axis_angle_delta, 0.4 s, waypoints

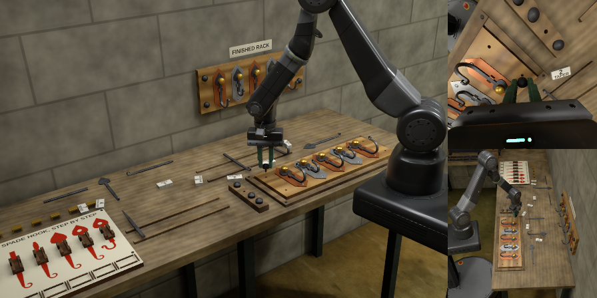R 484 147 870, 0 1 -100, 78 63 0, 21. Base. Camera -457 1108 1572, 69 -58 -43, -66 -75 -5

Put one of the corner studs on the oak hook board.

position: 0.1 0.0 -0.8; rotation: -0.86 -0.51 0.08 0.2; gripper: 0.0
base: 0.0 0.0 0.0
